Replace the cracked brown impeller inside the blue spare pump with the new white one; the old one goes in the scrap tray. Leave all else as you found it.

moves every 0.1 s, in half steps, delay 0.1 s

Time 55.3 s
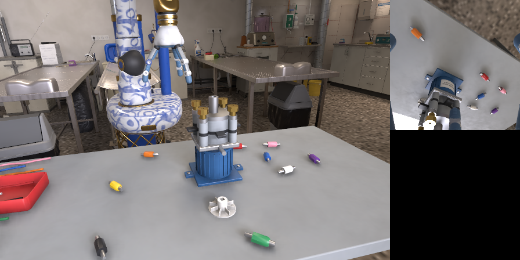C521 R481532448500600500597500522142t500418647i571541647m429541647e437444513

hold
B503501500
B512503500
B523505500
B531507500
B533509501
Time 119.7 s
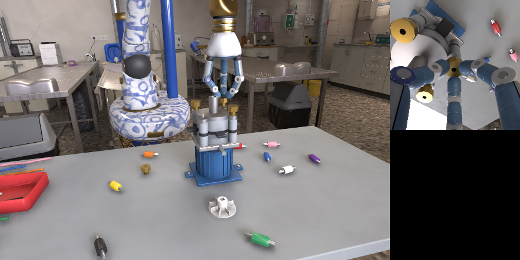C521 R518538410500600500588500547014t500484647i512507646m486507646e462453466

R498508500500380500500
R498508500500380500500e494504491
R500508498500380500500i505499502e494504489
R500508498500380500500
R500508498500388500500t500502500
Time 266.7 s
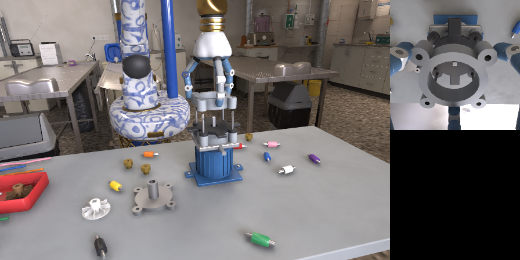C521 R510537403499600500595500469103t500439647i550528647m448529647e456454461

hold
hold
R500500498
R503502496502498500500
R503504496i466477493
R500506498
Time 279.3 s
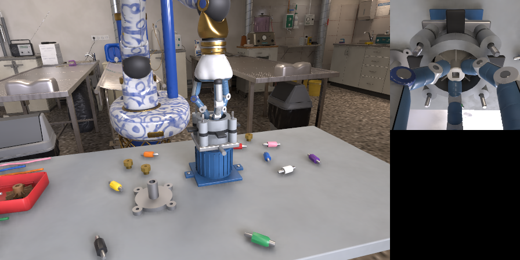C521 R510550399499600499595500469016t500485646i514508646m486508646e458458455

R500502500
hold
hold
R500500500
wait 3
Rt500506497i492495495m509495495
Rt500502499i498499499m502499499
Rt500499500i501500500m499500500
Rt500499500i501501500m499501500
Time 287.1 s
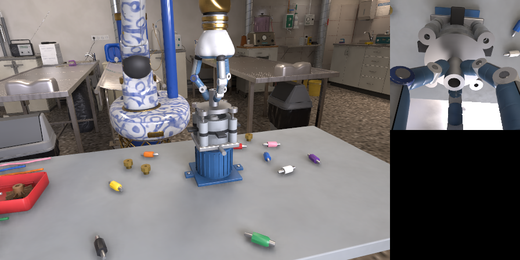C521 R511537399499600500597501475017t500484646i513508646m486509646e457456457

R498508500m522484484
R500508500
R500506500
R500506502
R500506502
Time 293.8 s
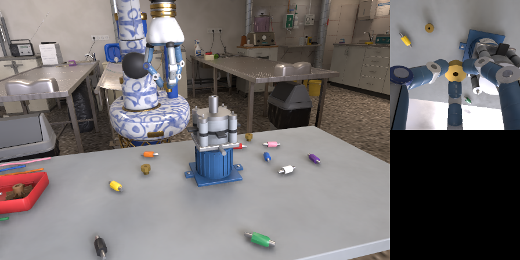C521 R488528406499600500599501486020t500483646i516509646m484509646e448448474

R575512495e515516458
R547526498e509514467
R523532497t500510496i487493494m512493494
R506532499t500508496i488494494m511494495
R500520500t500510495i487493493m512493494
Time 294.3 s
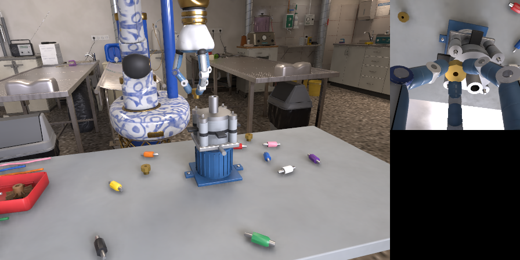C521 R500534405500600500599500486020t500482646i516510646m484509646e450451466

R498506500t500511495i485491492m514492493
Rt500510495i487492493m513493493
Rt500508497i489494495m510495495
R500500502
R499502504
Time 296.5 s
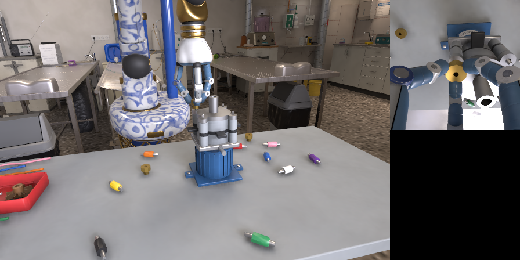C521 R499540406500600500583500444020t500483646i516509646m485509646e453451467

R500502500500574500500t500504498i495497498m504498498
R500502500500530500500t500500499i500501500m500501500
Rt500499500i501501500m499501500
Rt500499500i501501500m499501500
Rt500498500i501501500m498501500
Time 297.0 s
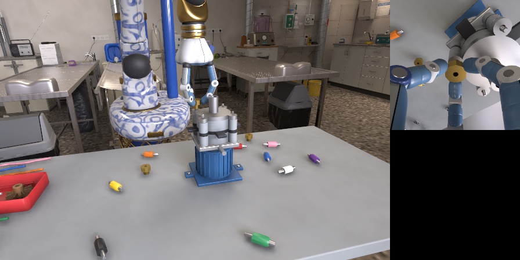C521 R499541406500600500551500414024t500481646i518510646m483510646e454451468

Ri501501500
R500488500
R502478500500496500500t500501501i499499501m500499501
R502478500500460500500t500503501i496498501m503498501
R500486500500416500500t500504500i496498500
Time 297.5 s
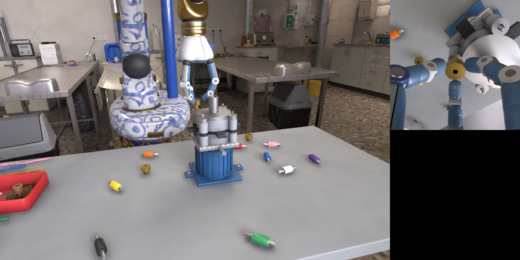C521 R499538406500600500552500415027t500479646i519511647m482511646e453450468

R500494500500396500500t500504500i495497500m504497500
R500498500500392500500t500504499i494497498m505497498
R500498500500392500500t500501500i498499499m502499499
R500500500500392500500t500501500m501500500
R500500500502394500500i501500501
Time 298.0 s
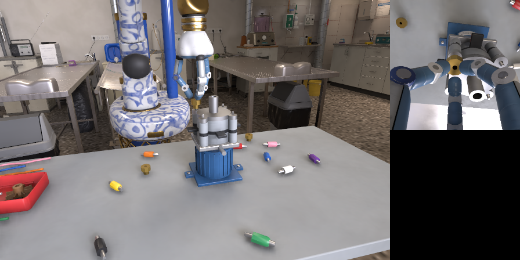C521 R499536406500600500600500500014t500485646i512507646m487508646e450450467

R500500500502392500500e482504486
R500500500500392500500
R500500500500394500500
R500500502500392500500
R500500500500398500500
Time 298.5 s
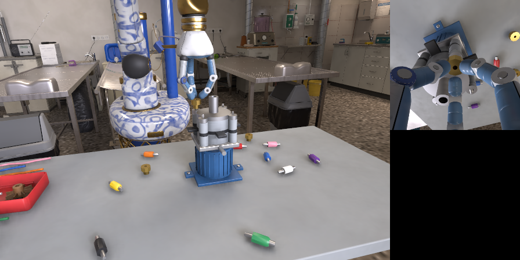C521 R499536406500600500551500586015t500485646i513507647m487508647e446452464

R500508500502434500500
R500518500500480500500
R500514500500542500500
R500510500500592500500i500501500
R500510498500614500500
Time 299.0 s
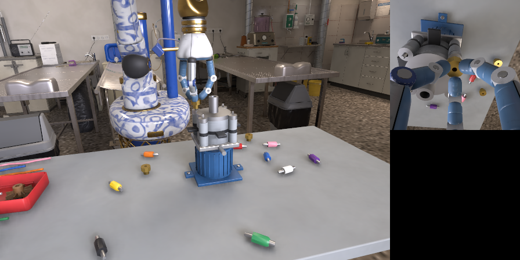C521 R499538406500600500527500596014t500485646i514506646m487508646e446452463

R500510500500622500500t500499500
R498510500500624500500i499503500m499500501
R498510500500622502500i499503501
R498510500500620502500i499503500
R498510500500622500500t500504499i494498498m504497499
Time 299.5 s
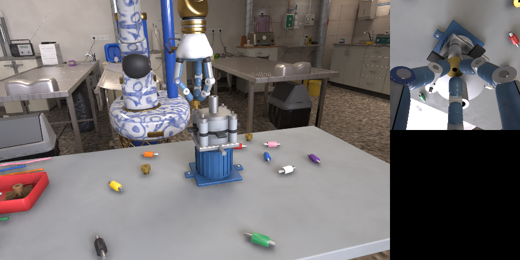C521 R500538406500600500598500520015t500485646i514507646m487508646e450451466

R500510500500622500500t500508497i489495495m509494496
R500510502502620500500t500510495i486493492m513492493
R500510502502622500500t500508496i487494493m511492493
R500510502500622500500t500506497i489495495m510493495
R500510502500620500500i490495495
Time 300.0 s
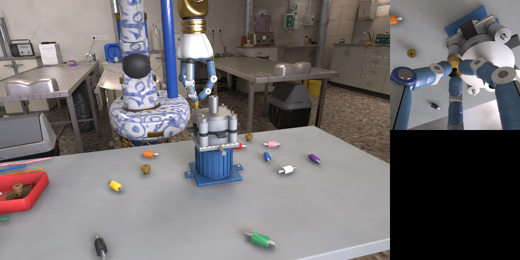C521 R499538406500600500550500414012t500487645i513506645m488508646e454450469

R500510502500620500500m509494495
R500510502502622500500i490496495
R500510502502620500500
R500510500500620500500
R500510502500620500500
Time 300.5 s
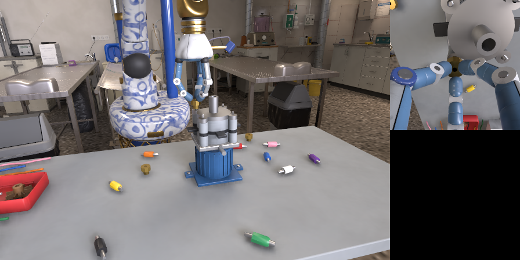C521 R499538406500600500444500417012t500487645i513506645m488508645e457450471

R500510500500622500500t500507497i489494495m511493495
R500510500500620500500i488494494m511492494
R502510500500620500500
R502510500500622500500m511493494e504502499
R502510500500620500500i489495495m510493495
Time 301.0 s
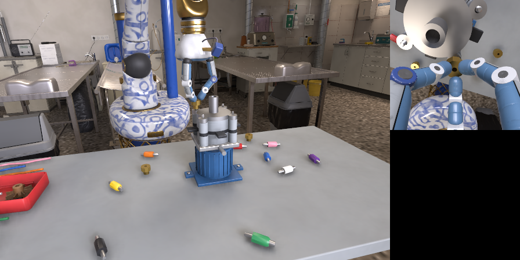C521 R499538406500600500401500515012t500487645i513506646m488508646e459450472

R500510500500616500500
R500510500500576500500t500506497i490495495
R500510498500530500500i490496495m509494495
Rt500505498i491496496
Rm508494496
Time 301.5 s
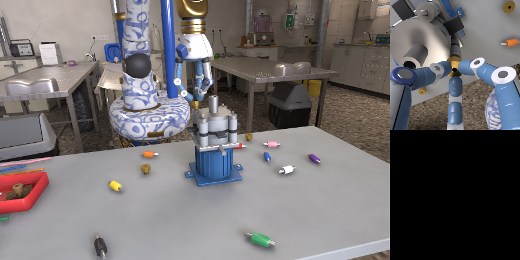C521 R499538406500600500432501573012t500487645i513506646m488508646e460450473

hold
R500502500t500503498i493497497m506495497
R500492500502496500500t500499500i498500499m501498499
R500492498500456500500t500496501i502503501m498501501
R502494498500410500500t500498501i501502501m499500501
R500498500500388500500
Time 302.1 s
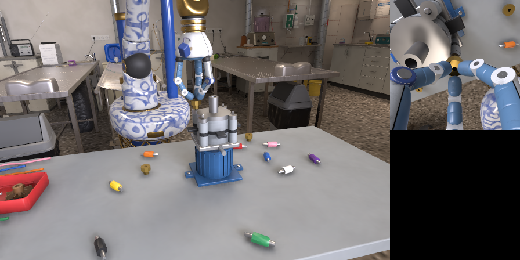C521 R499537406500600500417500555014t500485646i512507646m487507646e459450473

R500498500500382500500
R500498502500382500500
R500500500502382500500
R500500500502384500500
R500500500500382498500
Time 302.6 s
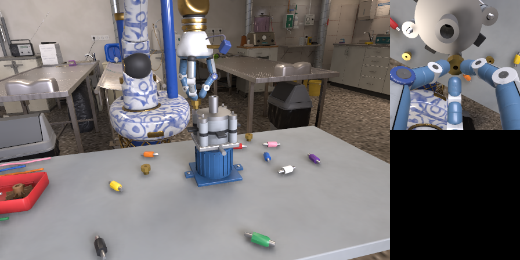C521 R499537406499600500414499449016t500484646i513508647m486508647e457450471

R498500500500382498500
R498500500502384500500
R500500500502384500500
R500500500500380500500
R500500500500382500500
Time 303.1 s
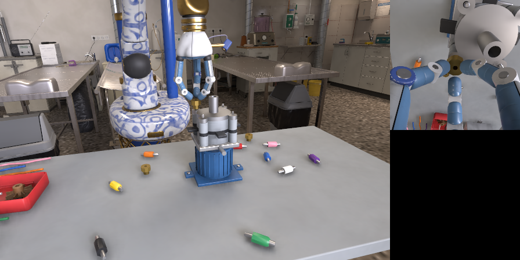C521 R499537406500600500509500400016t500484646i513508647m486508647e455450470

R500500500502382500500
R500500498502384500500
R500500500500382500500
R500500500500382500500
R500500500502382500500e482504486
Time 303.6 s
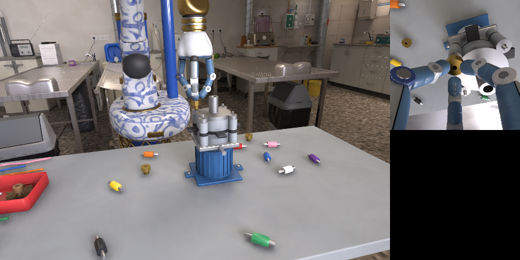C521 R499537406500600499594500465016t500484646i513508647m486508647e452450468

R500500500502382500500
R498500500500384500500
R500500500500384500500
R500502500502386500500
R500508500500428500500
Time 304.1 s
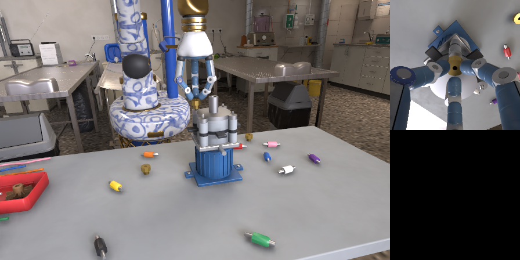C521 R499537406500600500573500569016t500484646i513508647m486508647e448451465

R500514500500478498500
R500510500500540500500
R498508500500592500500
R500508500500614500500
R498508500500620502500
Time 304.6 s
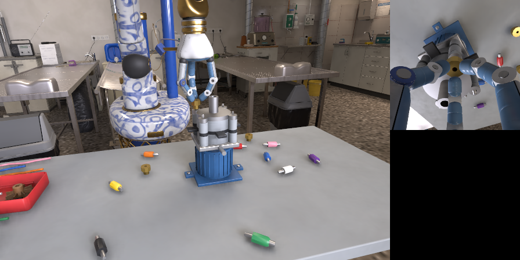C521 R500538406500600500580500560015t500484646i514507646m487508646e449451465

R498508500500622502500m500501501
R498508500500624500500
R500508500500622500500
R500508500500622500500m499500501
R500508502500622500500t500501501i499502501
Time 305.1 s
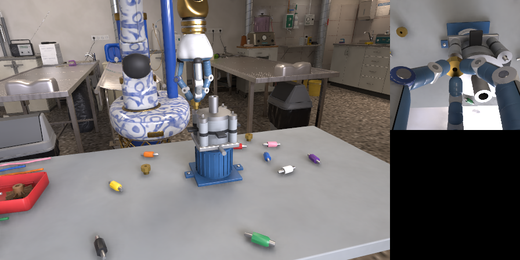C521 R499538406500600499583500444015t500484646i514506646m487508646e453450469

R500508502502620500500i499503501
R500508500502620500500m499499502
R500510500500622500500i499502501
R500510500500622500500
R500510500500620500500t500500499
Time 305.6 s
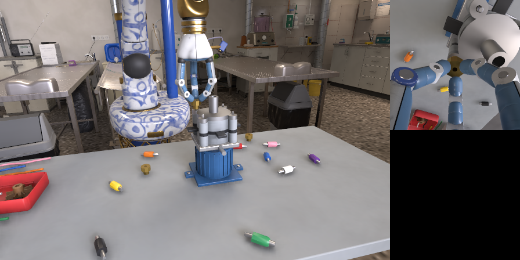C521 R499538406500600500485500401015t500485647i514508647m487509647e456450470

R500510500500620500500m498498501
R500510500500620500500t500500499i499502500
R502510500500622500500
R502510500500622500500
R502510500500620500500
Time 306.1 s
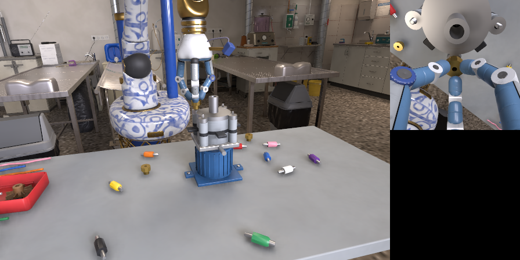C521 R499538406499600500408499460015t500485646i513508647m487508647e459450472

R500510500498622500500m497499501
R500510500498622500500i499501499
R502510498498616500500
R500508498500576500500
R500508498500532500500
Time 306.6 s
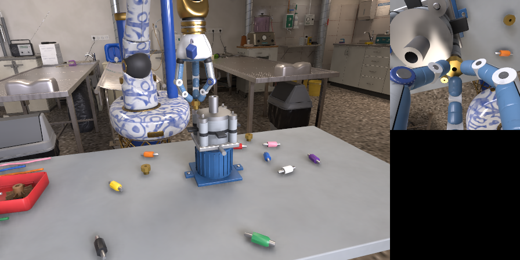C521 R499538406500600500428500569015t500485646i513509646m487508646e461450473

Ri500499500
Rt500500501m497498502
hold
R500500498i500499500m496498502
R500492498500496500500i500499500
R500492500500456500500
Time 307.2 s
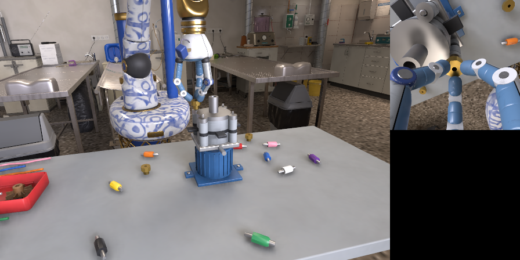C521 R499538406500600500432500573015t500485647i513508646m487508647e461450474

R500494500500410500500m501501500
R500498500500388500500m502502499
R500500500500382500500m503502499
R500500500500382500500t500500499e484500490
R500500500500382498500
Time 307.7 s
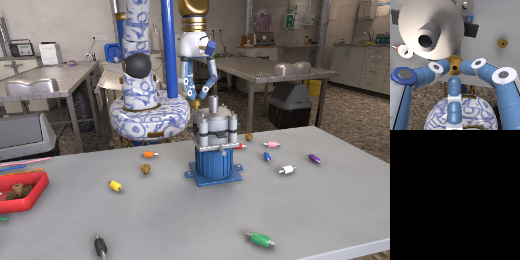C521 R499537406500600500400500492015t500485647i513508646m486508647e459450472

R498500500502382498500
R500498500502384500500
R500500500500382500500
R500500500500380500500
R500500500500382500500
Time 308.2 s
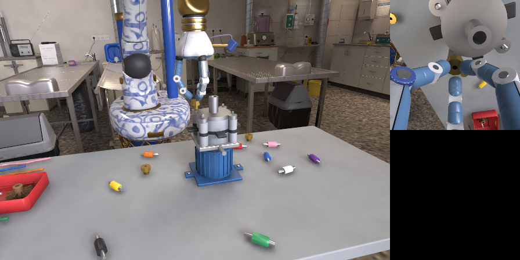C521 R499537406500600500464500407015t500485646i513508646m487508647e456450471

R500500500502380500500
R498500500502382500500
R498500500502382500500
R500500500500380500500
R502500500500380498500
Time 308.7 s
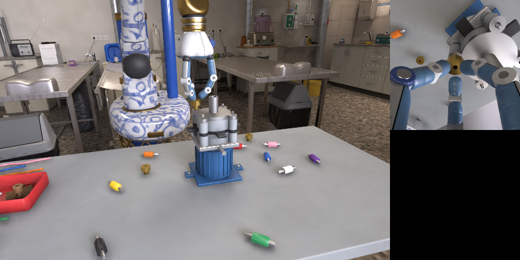C521 R499537406500600500560500420015t500485646i513508646m487508647e454450469

R500500500502382500500
R498500500502382500500
R500500500500382500500
R500500500500384500500
R500500500500380500500
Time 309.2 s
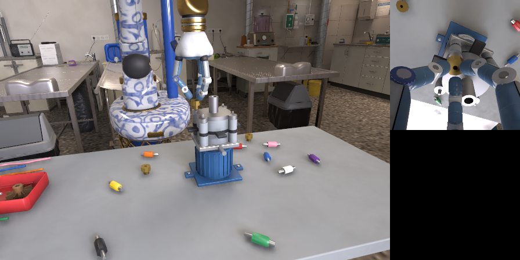C521 R499537406500600500595500530015t500485646i513508646m487508647e451451467

R500500500500386500500
R500508500500428500500
R500516500500478500500
R500514500500540500500
R500510500500592500500
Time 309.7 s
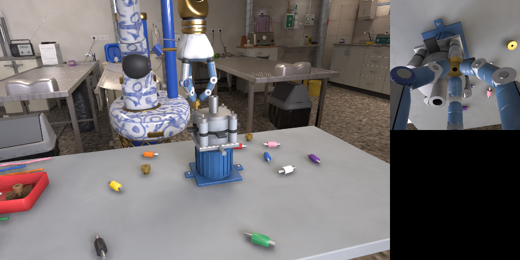C521 R499538406500600500560500580015t500485646i513507646m487508647e449451466

R498508500500616500500i500501501m500499500
R498508500500622500500t500500501
R498508500500622500500
R498508500500622500500i501502502
R498510500500622500500m500498500
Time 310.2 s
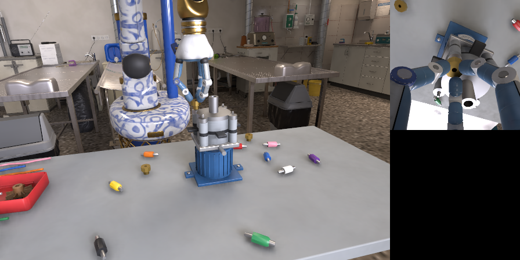C521 R500538406500600500600500497015t500485647i513507646m487509647e452450468

R498510500502620502500i501502502
R498510500502620502500
R498510500500622500500i501502502m500497500
R498510500500622500500t500499500i501503502
R498510500500622500500
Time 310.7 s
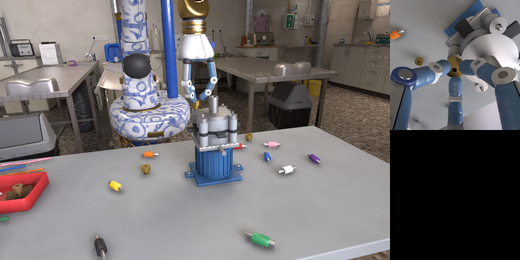C521 R500538406500600500541500409015t500485647i513507646m486509647e455450470

R498510502500620502500i502503502
R500510502500620502500
R500510502502620500500m500497499
R500510502502620500500i502504502
R500510502500622500500
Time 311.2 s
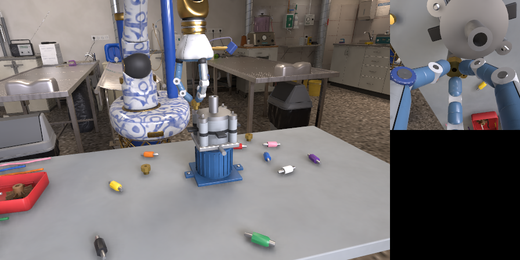C521 R499538406500600500427500432015t500484647i513507646m486508647e459450472

R500510502500620500500
R500510502502620500500i503504503m501497500
R502510502502620500500
R502510502500622500500e506502499
R502510500500616502500i503505503
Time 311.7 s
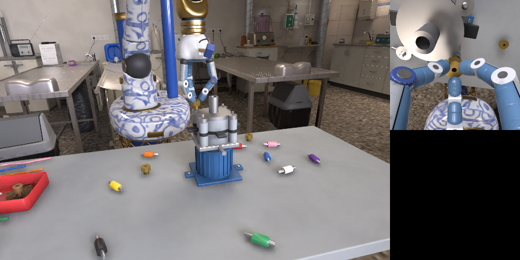C521 R499538406500600500407500537015t500484647i513507646m486508647e460450473

R502510500502576500500
Ri504505503
R500510500500506500500
Rm501498499
hold
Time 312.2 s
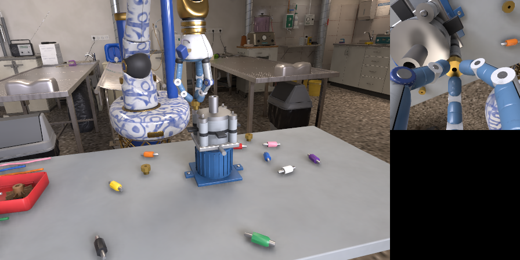C521 R499538406500600500432500573015t500484647i513507646m486508647e461450473

hold
R500502500
R500492500502496500500i505505503
R500492498500458498500
R500494500500410498500i499498499m501500500
R500498500500386500500i497496498m500501501
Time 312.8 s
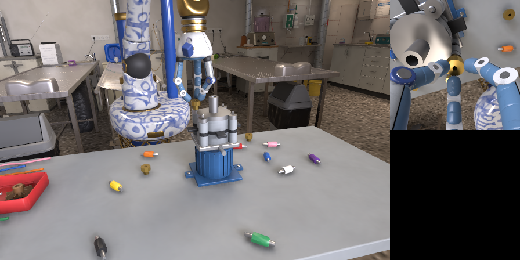C521 R499537406500600500411500546018t500484647i517511649m487506646e460450473

R500500500500384500500m500502501
R500500500502384500500i498498498
R500498500502382500500m500501500
R500500500500382498500
R500500500500382498500
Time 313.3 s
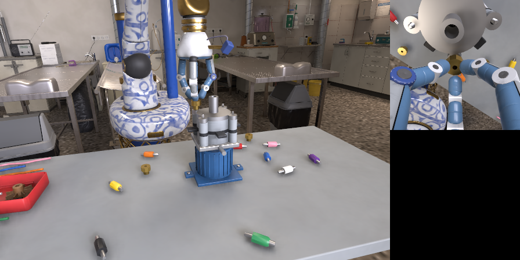C521 R499537406500600500414500449015t500484647i513508646m487508647e459450472

R500500500500382500500
R500500500502384500500
R500500500502382500500
R500500500500382500500
R500500500500384500500
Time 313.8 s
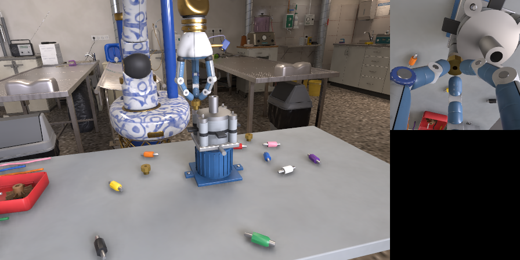C521 R499537406500600500520500402015t500484647i514508646m487508647e456450471

R500500500502382500500
R498500500502382500500
R498500500500382500500
R500500500500384500500
R500500500502382500500
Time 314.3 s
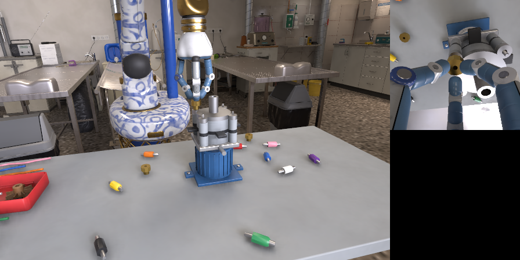C521 R499537406500600499597500476015t500484647i514508646m487508647e453450469

R500500500502382500500e484502487
R500500500500380500500
R500500500500384500500
R500500500502388500500
R500508500502426500500
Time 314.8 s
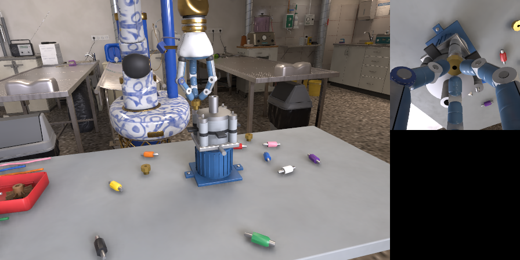C521 R499537406500600500565500576015t500484647i514508646m487508647e450451466

R500516500500478500500
R500512500498542500500
R498508500500592500500t500501500m499500500
R500508500500616500500
R500508500500622500500i499501501
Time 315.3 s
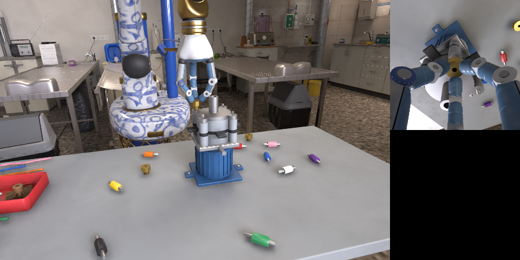C521 R499538406500600500591500541015t500484647i514507646m487508646e451451467

R498508500500622500500
R498508500500622500500i500502502
R500508500500620502500m499499501
R498508500500620502500
R498510500500620500500m500498501
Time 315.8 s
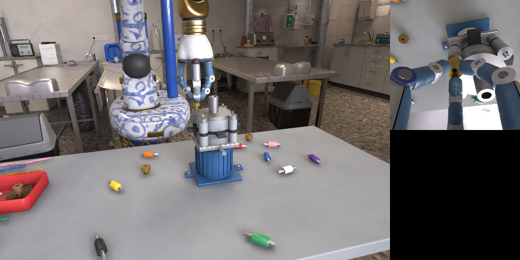C521 R500538406500600500576500435015t500485647i513507646m486509647e455450469

R498510500500622500500t500500499
R498510500500622500500
R498510500500622500500
R498510502502622500500i501503502m499498500
R498510502502622500500
